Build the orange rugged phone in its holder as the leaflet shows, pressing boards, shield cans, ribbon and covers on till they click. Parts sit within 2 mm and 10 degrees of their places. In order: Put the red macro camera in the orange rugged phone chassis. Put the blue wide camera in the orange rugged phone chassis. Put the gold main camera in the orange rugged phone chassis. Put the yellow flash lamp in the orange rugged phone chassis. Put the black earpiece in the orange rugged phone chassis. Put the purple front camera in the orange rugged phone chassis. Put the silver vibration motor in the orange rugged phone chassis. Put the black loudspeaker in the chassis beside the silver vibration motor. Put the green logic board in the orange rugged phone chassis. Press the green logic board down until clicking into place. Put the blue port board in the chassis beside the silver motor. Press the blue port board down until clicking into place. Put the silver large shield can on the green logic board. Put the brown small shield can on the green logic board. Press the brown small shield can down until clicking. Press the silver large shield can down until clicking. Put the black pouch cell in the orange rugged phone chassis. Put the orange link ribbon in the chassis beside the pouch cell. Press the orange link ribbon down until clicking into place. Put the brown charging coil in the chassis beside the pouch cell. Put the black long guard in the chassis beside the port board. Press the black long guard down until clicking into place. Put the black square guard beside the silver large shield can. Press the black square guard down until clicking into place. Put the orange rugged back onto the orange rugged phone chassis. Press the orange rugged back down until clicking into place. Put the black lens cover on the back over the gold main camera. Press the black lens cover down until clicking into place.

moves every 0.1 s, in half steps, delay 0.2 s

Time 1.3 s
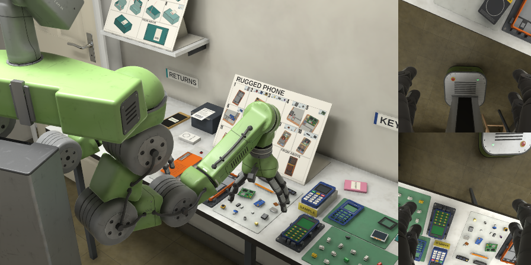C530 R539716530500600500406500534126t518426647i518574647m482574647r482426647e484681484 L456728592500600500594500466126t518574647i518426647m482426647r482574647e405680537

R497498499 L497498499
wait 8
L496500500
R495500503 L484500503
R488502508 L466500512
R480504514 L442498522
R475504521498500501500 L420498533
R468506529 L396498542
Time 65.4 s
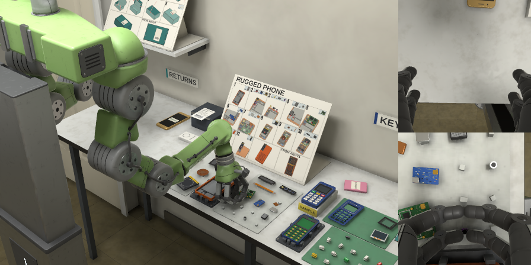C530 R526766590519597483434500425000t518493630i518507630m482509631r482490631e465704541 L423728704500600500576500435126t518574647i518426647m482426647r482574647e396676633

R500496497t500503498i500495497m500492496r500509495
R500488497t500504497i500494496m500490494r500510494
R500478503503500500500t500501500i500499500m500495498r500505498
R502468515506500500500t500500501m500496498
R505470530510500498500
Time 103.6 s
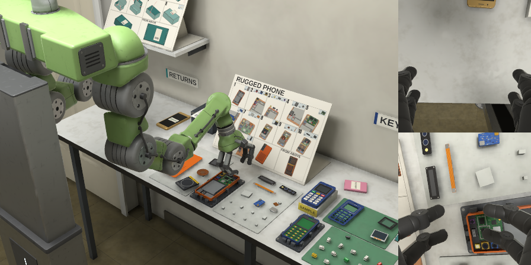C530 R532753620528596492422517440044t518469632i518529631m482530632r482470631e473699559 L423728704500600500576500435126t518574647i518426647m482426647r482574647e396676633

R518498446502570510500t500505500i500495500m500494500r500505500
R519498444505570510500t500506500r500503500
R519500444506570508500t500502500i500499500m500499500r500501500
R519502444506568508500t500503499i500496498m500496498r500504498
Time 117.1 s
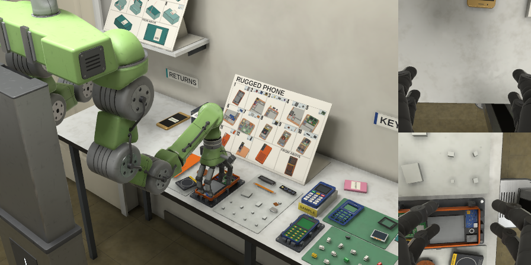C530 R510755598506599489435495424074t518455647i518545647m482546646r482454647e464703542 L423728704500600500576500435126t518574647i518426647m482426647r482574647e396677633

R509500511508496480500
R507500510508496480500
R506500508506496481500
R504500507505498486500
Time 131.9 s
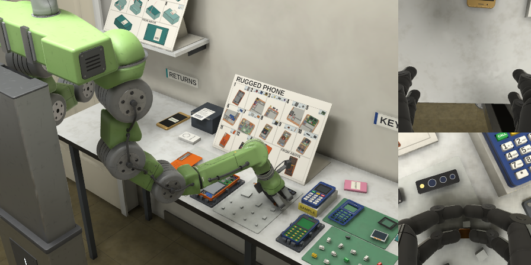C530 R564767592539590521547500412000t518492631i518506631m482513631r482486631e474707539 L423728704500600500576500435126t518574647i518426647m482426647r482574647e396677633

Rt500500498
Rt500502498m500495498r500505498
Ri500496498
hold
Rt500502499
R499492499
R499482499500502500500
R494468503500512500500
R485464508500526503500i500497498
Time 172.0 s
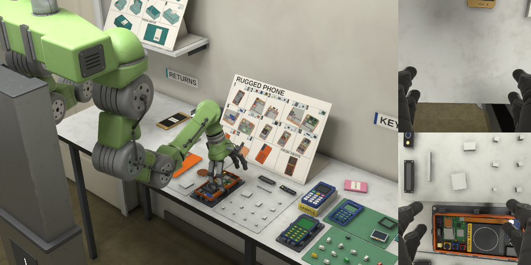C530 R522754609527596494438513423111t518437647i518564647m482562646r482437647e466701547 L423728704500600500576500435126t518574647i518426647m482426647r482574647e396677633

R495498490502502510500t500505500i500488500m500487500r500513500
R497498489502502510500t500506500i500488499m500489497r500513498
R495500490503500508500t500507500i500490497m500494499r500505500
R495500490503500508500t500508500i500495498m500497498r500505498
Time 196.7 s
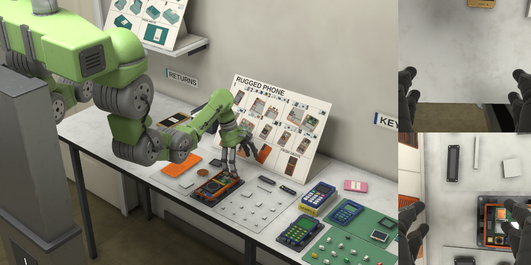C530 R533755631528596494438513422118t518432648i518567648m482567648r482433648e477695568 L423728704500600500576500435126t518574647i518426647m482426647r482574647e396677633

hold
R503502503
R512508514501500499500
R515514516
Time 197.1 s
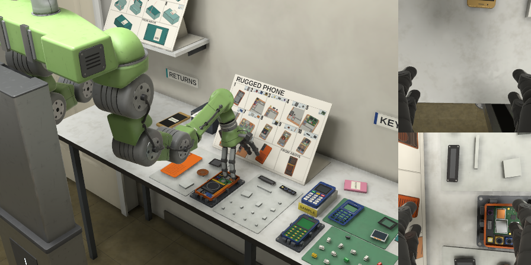C530 R533755631528596494438513422126t518426646i518574647m482574647r482426647e477695568 L423728704500600500576500435126t518574647i518426647m482426647r482574647e396677633

R509518508
R501514501
R498510496
hold
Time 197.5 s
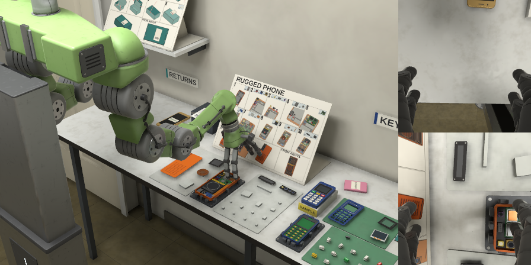C530 R536757634529596494438513422126t518426646i518574647m482576646r482426647e479694571 L423728704500600500576500435126t518574647i518426647m482426647r482574647e396677633

R496508493m500497501
R494508492
hold
R494508492
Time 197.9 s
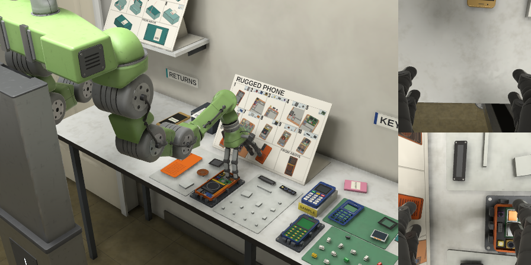C530 R536758634528596493438512422126t518426646i518574647m482575646r482426647e480694571 L423728704500600500576500435126t518574647i518426647m482426647r482574647e396677633

R494508492
Rm500499500
hold
R496504493
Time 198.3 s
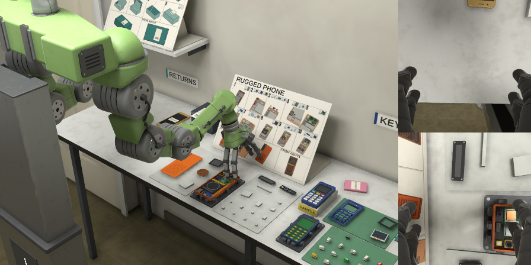C530 R535757634528596493438512422126t518426646i518574647m482573647r482426647e479694571 L423728704500600500576500435126t518574647i518426647m482426647r482574647e396677633

R496494493
R491488489m500501500
R487482482m500502500
R485486478
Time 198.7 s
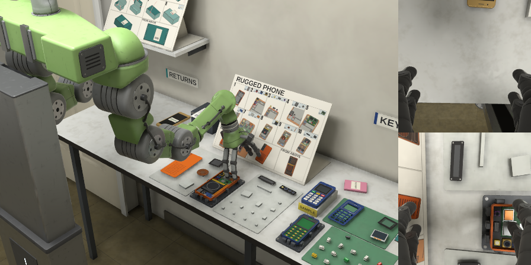C530 R535757633528596493438513422126t518426646i518574647m482572647r482426647e479694570 L423728704500600500576500435126t518574647i518426647m482426647r482574647e396677633

hold
hold
hold
hold
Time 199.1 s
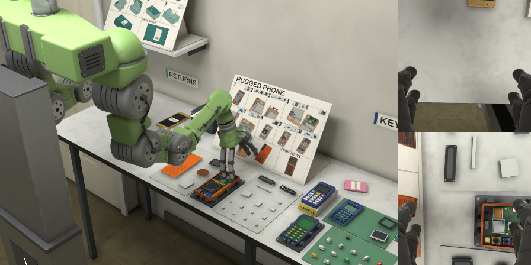C530 R532755630529596494438514422126t518426646i518574647m482574647r482426647e476696566 L423728704500600500576500435126t518574647i518426647m482426647r482574647e396677633

hold
hold
hold
hold
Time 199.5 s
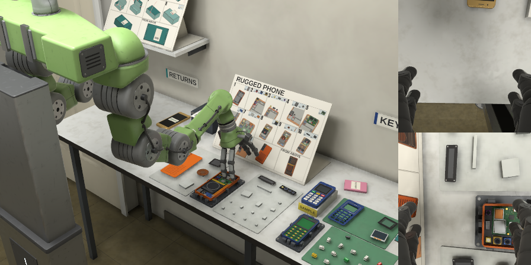C530 R533755630529596494438514422126t518426646i518574647m482574647r482426647e476696567 L423728704500600500576500435126t518574647i518426647m482426647r482574647e396677633

hold
hold
hold
hold
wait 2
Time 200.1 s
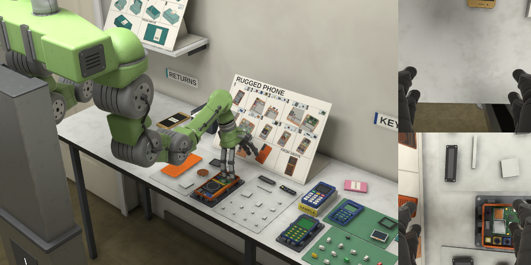C530 R533755630529596494438514422126t518426646i518574647m482574647r482426647e476696567 L423728704500600500576500435126t518574647i518426647m482426647r482574647e396677633

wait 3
R496496499t500503500i500497500m500497500r500503500
R493496499499502501500t500509500i500492500m500492500r500509500
R489496498499506501500t500512500i500488500m500489500r500511499
R486498498500508503500t500511500i500489500m500489500r500510499
R480498498500510503500t500508500i500489499m500490499r500510499
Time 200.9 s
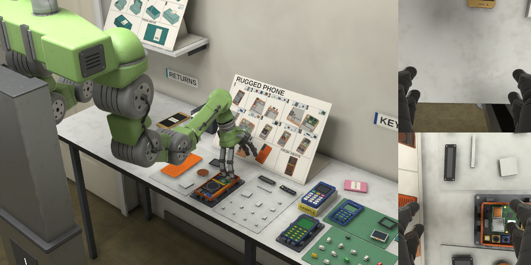C530 R532755630528596493437513423120t518432647i518568647m482568647r482433648e476696567 L423728704500600500576500435126t518574647i518426647m482426647r482574647e396677633

R476498499499510501500t500506500i500489500m500490500r500511500
R476498499499512501500t500505500i500489500m500489500r500512500
R476500499499512504500t500505500i500488499m500488500r500512500
R476498499499512504500t500507500i500488495m500489497r500512495
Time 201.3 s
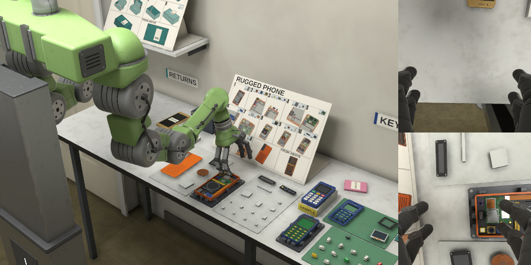C530 R527754631527596491432512428094t518444647i518554647m482555647r482446647e475696567 L423728704500600500576500435126t518574647i518426647m482426647r482574647e396677633

R474498498497512503500t500508500i500488490m500489492r500512490
R476498499499512501500t500508499i500487485m500488485r500513485
R476500499500512503500t500508495i500496493m500490487r500507491
R476500499500512503500t500509492i500497494m500496494r500503494
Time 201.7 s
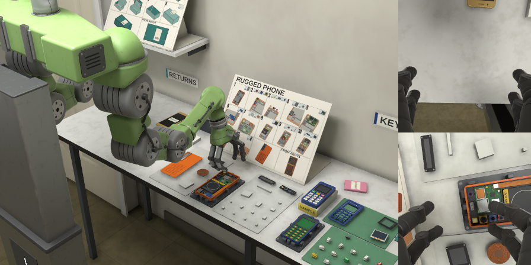C530 R522754631523596487426509434069t518452647i518537639m482539642r482463640e474695569 L423728704500600500576500435126t518574647i518426647m482426647r482574647e396677633

R477498498499512504500t500510488i500498497m500498497r500501497
R477498498499512504500t500510491i500499500m500500499r500500499
R476498499500512503500t500506499i500496499m500495497r500504498
R474500498500512503500t500496503i500499499m500499499r500501499
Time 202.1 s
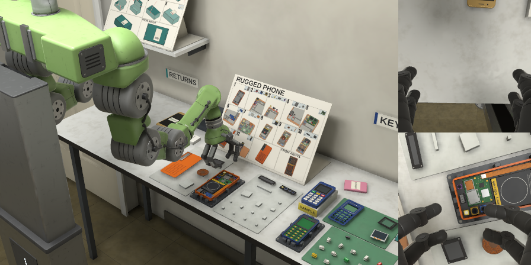C530 R518754631520597485420507440051t518465636i518531631m482531631r482469631e473695569 L423728704500600500576500435126t518574647i518426647m482426647r482574647e396677633

R474498498499512504500t500499499r500501500
R474498498499512504500t500501496i500499499m500500501r500501500
R477498498500512503500t500504497i500496498m500496499r500504499
R477500498500512503500t500502497i500501500m500501500r500499500
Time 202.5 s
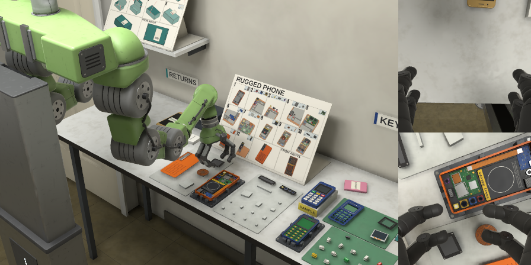C530 R512754631517597483415505448048t518466635i518530630m482530630r482470630e472695570 L423728704500600500576500435126t518574647i518426647m482426647r482574647e396677633

R477500498500512503500
R476498499499512504500m500503501r500497501
R476502499499512504500t500500499
R476512499500512503500
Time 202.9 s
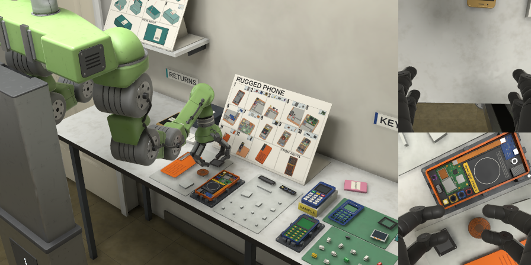C530 R507755631513597481411504455045t518469631i518530630m482530630r482470630e471695571 L423728704500600500576500435126t518574647i518426647m482426647r482574647e396677633

R476526497500510503500
R480532498500510503500
R483530498500508503500
R489524498501506501500
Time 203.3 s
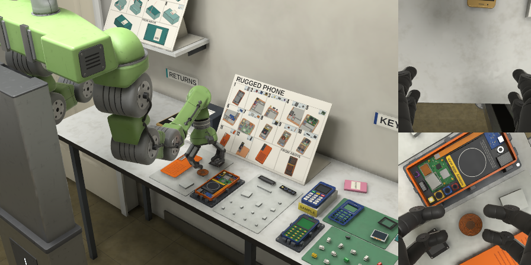C530 R502758631509597480407501463046t518469631i518531630m482531631r482469631e470695571 L423728704500600500576500435126t518574647i518426647m482426647r482574647e396677633

R491518497501504501500
hold
hold
hold
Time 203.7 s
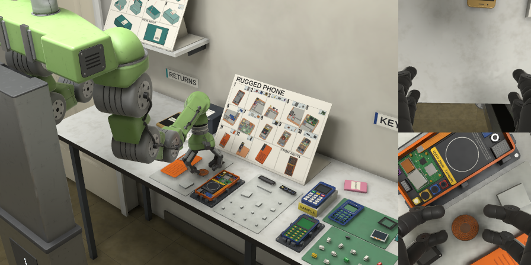C530 R500763631507598480406500467046t518469631i518531630m482531631r482469631e470697571 L423728704500600500576500435126t518574647i518426647m482426647r482574647e396677633

R500500497
hold
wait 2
R500510497
R501520496501500501500
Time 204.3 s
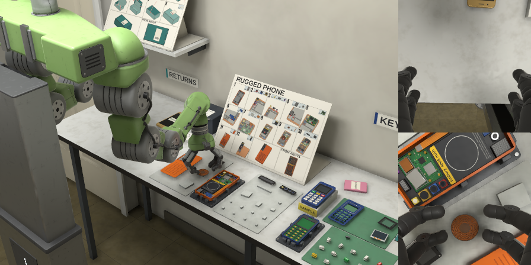C530 R500763632507598480406500467046t518469631i518531630m482531631r482469631e470697571 L423728704500600500576500435126t518574647i518426647m482426647r482574647e396677633

R501518496
R500510497t500501500i500498500m500497500r500503500
Rt500507500i500495500m500495500r500505500
Rm500495500r500505500
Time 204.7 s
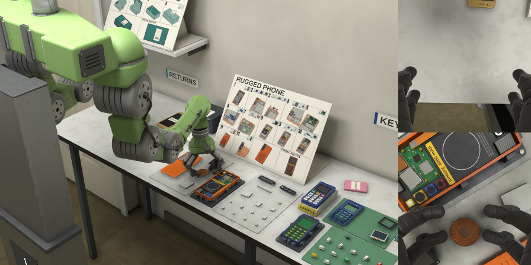C530 R500767631507598480406500467046t518469631i518531630m482531631r482469631e470698571 L423728704500600500576500435126t518574647i518426647m482426647r482574647e396677633

Ri500495500m500495500r500505500
Rt500502500i500495500m500495500r500505500
Rt500502500m500499500r500501500
Rt500502500r500500499
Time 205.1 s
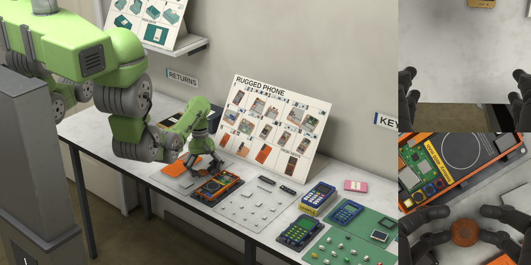C530 R500767631507598480406500467034t518476631i518525630m482526631r482474631e470698571 L423728704500600500576500435126t518574647i518426647m482426647r482574647e396677633

Rt500499499m500496498r500504498
Rt500500498i500496498m500493497r500507497
Rt500502498i500493497m500490496r500510496
hold
hold
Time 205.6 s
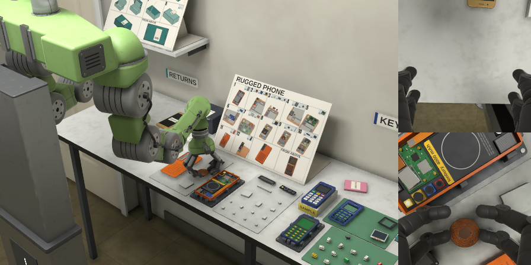C530 R500767631507598480406500467028t518477629i518520629m482526631r482474631e470698571 L423728704500600500576500435126t518574647i518426647m482426647r482574647e396677633

hold
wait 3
R500490497
R501480496
R505470488500494500500
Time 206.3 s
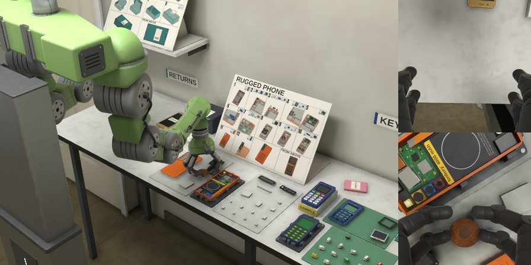C530 R500767631507598480406500467021t518479629i518515627m482526631r482474631e470698571 L423728704500600500576500435126t518574647i518426647m482426647r482574647e396677633

R509468478499488499500
R516476463499478499500
R521488448497470500500
R529496434496462499500
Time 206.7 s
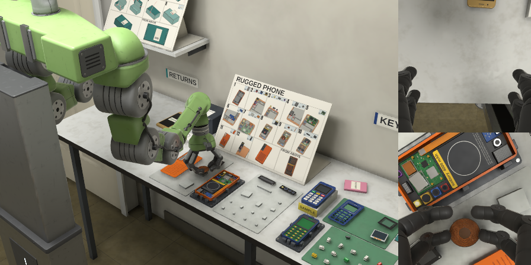C530 R501762630508598480407500463021t518479629i518515627m482526631r482474631e469698569 L423728704500600500576500435126t518574647i518426647m482426647r482574647e396677633

R533498427497456497500
R530500430497456497500
R525500441497464497500
R518502457497474497500
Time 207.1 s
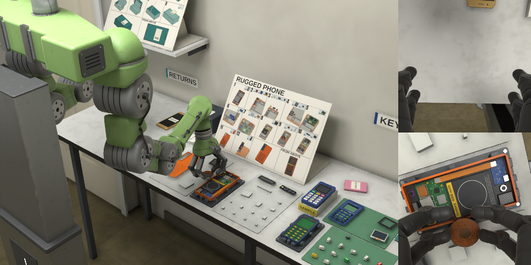C530 R507760617514597482420500440021t518479629i518515627m482526631r482474631e467701558 L423728704500600500576500435126t518574647i518426647m482426647r482574647e396677633

R513506471499482499500
R507504484
hold
hold
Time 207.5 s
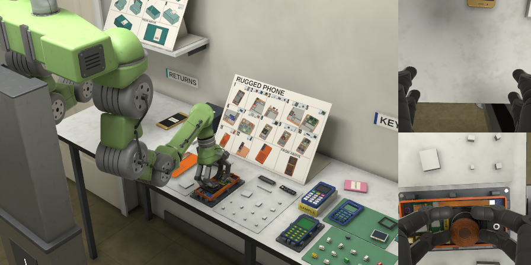C530 R511761608519597484434500425021t518479629i518515627m482526631r482474631e465703549 L423728704500600500576500435126t518574647i518426647m482426647r482574647e396677633

hold
hold
R501506499
R501512499500500503500
R501512499
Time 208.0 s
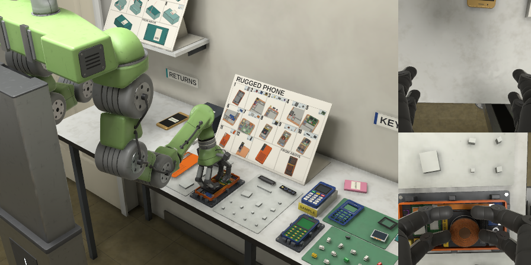C530 R511761608519597484435500424021t518479629i518515627m482526631r482474631e465703548 L423728704500600500576500435126t518574647i518426647m482426647r482574647e396677633

R500508497
Rt500498500i500504501m500494497r500507497
R499500499t500493502i500511503m500500499r500500499
Rt500490502i500515503m500505500r500495500
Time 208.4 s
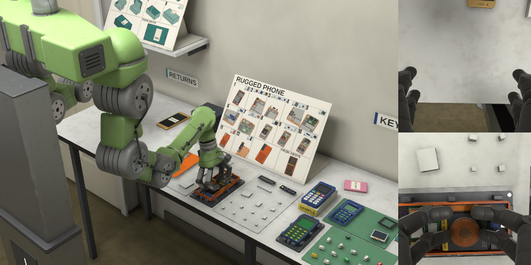C530 R511763608517597484435499424021t518479629i518515627m482526631r482474631e465703549 L423728704500600500576500435126t518574647i518426647m482426647r482574647e396677633

Ri500512502m500506500r500494500
hold
Rt500497502i500505502m500506502r500495502
R500498497m500505502r500495503
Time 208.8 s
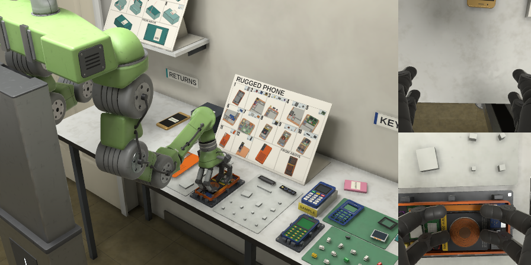C530 R511764608518597484435499424043t518470631i518528630m482529630r482471630e465703549 L423728704500600500576500435126t518574647i518426647m482426647r482574647e396677633

R500496497t500499501
R500494497m500503501
R500490497m500501501
R500484497m500499500
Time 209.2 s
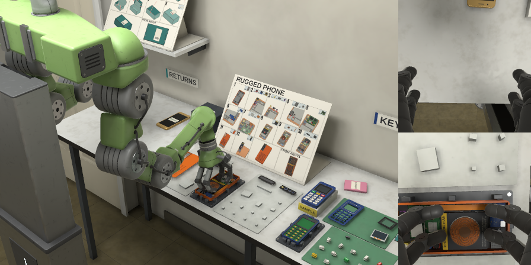C530 R511763608517597484435499424050t518467632i518533632m482534632r482467632e465703549 L423728704500600500576500435126t518574647i518426647m482426647r482574647e396677633

R500478497m500498500r500501500
R500474497r500502499
R499476499
R500484497
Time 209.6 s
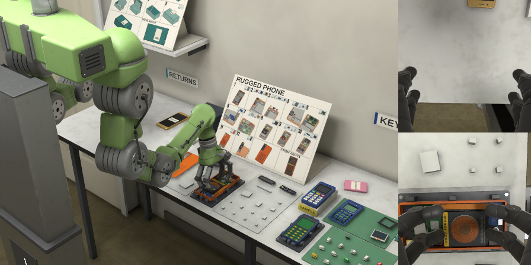C530 R511760608518597484435499424050t518467632i518533632m482534633r482465633e465702549 L423728704500600500576500435126t518574647i518426647m482426647r482574647e396677633

hold
hold
hold
R499500499
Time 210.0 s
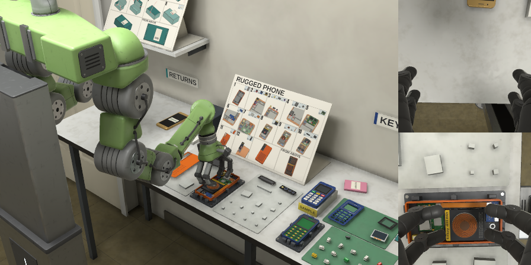C530 R511757608518597484435499424050t518467632i518533632m482533633r482467632e465701549 L423728704500600500576500435126t518574647i518426647m482426647r482574647e396677633

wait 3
R513498501501500501500t500505498i500494498m500494498r500506498
R529498508503500503500t500511498i500489498m500489498r500512498
R550498514506502505500i500489499m500489499r500511499
R567500519507502507500t500507500i500495500m500494500r500505500
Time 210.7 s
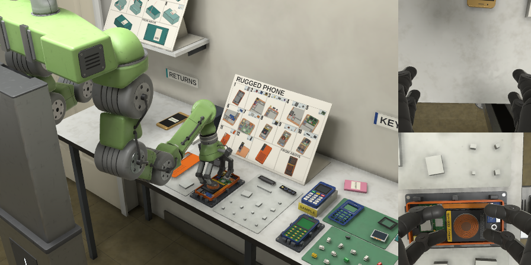C530 R513757608517597484435499424044t518470631i518530631m482531632r482470631e466701549 L423728704500600500576500435126t518574647i518426647m482426647r482574647e396677633

R587500524510502510500t500504500i500495500m500495500r500504500
R601500529512504511500t500501500i500497500r500503500
R610504532512504511500t500501500
R610514532512504511500t500498500i500497499m500497499r500502499
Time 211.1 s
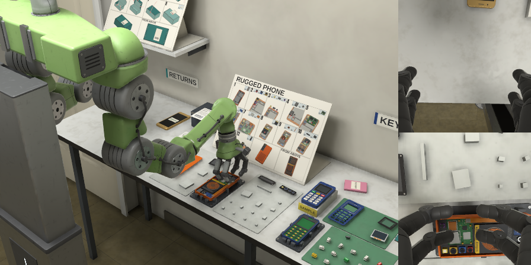C530 R528757613511599489434499425026t518479631i518521631m482521631r482478631e474699556 L423728704500600500576500435126t518574647i518426647m482426647r482574647e396677633

R596522526513504509500t500501499i500494498m500494498r500506498
R579526521512502508500t500500499i500499500m500499500r500501500
R554524515507502504500t500501501i500502501m500502501r500499501
R536516512506502503500t500501501m500503501
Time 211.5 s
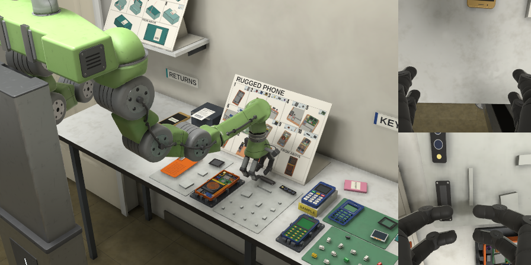C530 R549761620502600496432498427022t518479630i518517629m482517630r482483629e492692566 L424728704500600500576500435126t518574647i518426647m482426647r482574647e396677633

R517508505
hold
hold
hold
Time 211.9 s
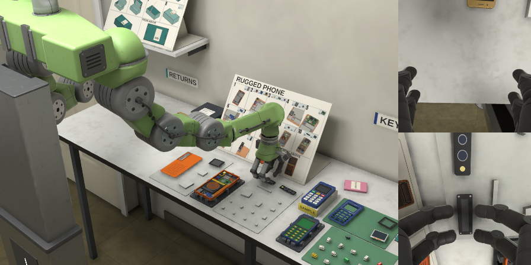C530 R556764622499600499431499428023t518480631i518519631m482519631r482481631e501686571 L424728704500600500576500435126t518574647i518426647m482426647r482574647e396677633

hold
R497510497
R497520497
R497518497
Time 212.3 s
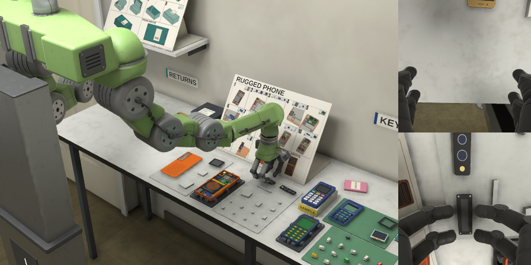C530 R556764622500600499431499428023t518480631i518520631m482519631r482481631e500686571 L423728704500600500576500435126t518574647i518426647m482426647r482574647e396677633

R500510497500500497500t500504500i500497500m500497500r500503500
Rt500506500i500495500m500495500r500505500
R497500497i500495500m500495500r500505500
Rt500504500i500495500m500495500r500505500
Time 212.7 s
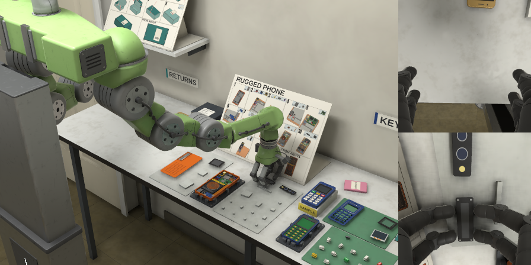C530 R556768622500600499431500428020t518483631i518518631m482518631r482482631e501686571 L424728704500600500576500435126t518574647i518426647m482426647r482574647e396677633

Rt500499499i500498499m500498499r500501499
Rt500501497i500495497m500495497r500505497
Rt500504496i500492495m500492495r500508495
hold
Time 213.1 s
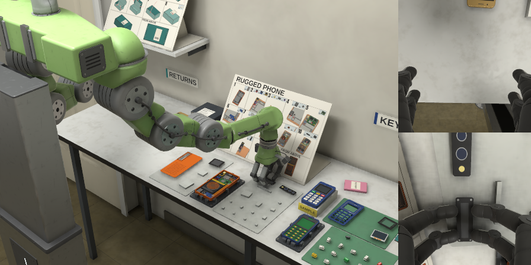C530 R556768622501600499431500428016t518484631i518516631m482515631r482484631e500687571 L423728704500600500576500435126t518574647i518426647m482426647r482574647e396677633

hold
Rr500509496
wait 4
R497498497
hold
hold
hold
R499490499
R497480497
R487468493
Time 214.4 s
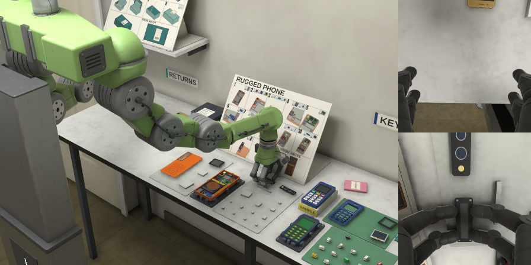C530 R555768622501600499431500428016t518484630i518516631m482515631r482484631e500687571 L423728704500600500576500435126t518574647i518426647m482426647r482574647e396677633

R471466487499498501500
R451476479
R433490473499498501500
R412500465497498503500
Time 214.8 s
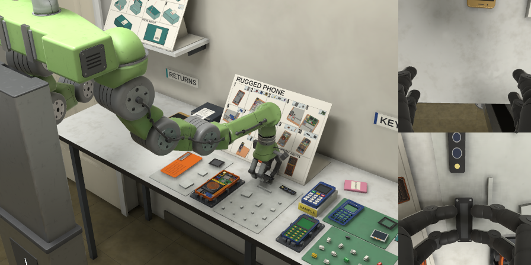C530 R553763621500600499431500427016t518484630i518516631m482515631r482484631e497689568 L424728704500600500576500435126t518574647i518426647m482426647r482574647e396677633

R401500460496496504500
R392500457496496504500
R391500456496496504500
R391502456494496503500
